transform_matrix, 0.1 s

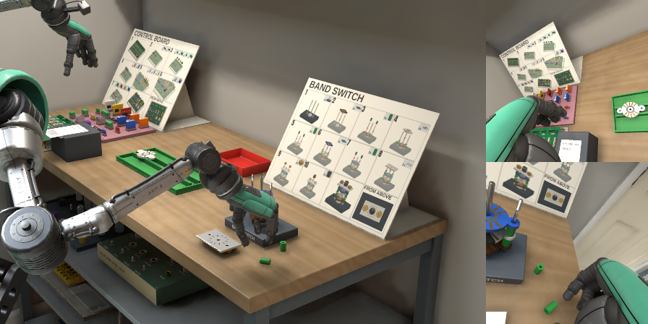R 187 -695 900, 9 2 -100, 53 -85 3, 18, tips 14 24 124, 15 71 126, 6 43 74, -10 40 65, -22 40 59. L 506 -67 1128, 0 0 -100, -100 0 0, 96, tips 15 12 123, 21 -106 124, 4 -106 125, -13 -107 122, -28 -104 102. Base. Camera -989 -1151 1525, 87 36 -34, 39 -92 1
right matrix: 0.842 0.531 0.090 0.187 0.532 -0.846 0.016 -0.695 0.084 0.035 -0.996 0.900; gripper: 0.018; thumb: 0.014 0.024 0.124; index: 0.015 0.071 0.126; middle: 0.006 0.043 0.074; ring: -0.010 0.040 0.065; little: -0.022 0.040 0.059
left matrix: 0.001 -1.000 0.000 0.506 -1.000 -0.001 0.000 -0.067 0.000 0.000 -1.000 1.128; gripper: 0.096; thumb: 0.015 0.012 0.123; index: 0.021 -0.106 0.124; middle: 0.004 -0.106 0.125; ring: -0.013 -0.107 0.122; little: -0.028 -0.104 0.102
base: 0.000 0.000 0.000

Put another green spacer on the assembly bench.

right matrix: 0.671 0.739 0.061 0.186 0.739 -0.673 0.017 -0.696 0.054 0.034 -0.998 0.905; thumb: 0.015 0.023 0.124; index: 0.015 0.070 0.126; little: -0.021 0.039 0.059
left matrix: 0.000 -1.000 0.000 0.506 -1.000 0.000 0.000 -0.067 0.000 0.000 -1.000 1.127
